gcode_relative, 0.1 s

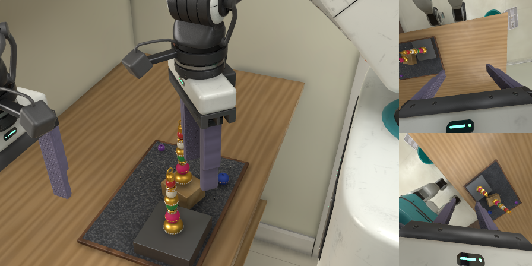R 341 -48 260, 0 0 -100, 69 -72 0, 60. L 497 147 267, 0 0 -100, 0 100 0, 128. Base. Camera 147 403 692, 32 -73 -60, -92 -39 -1

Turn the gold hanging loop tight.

M2
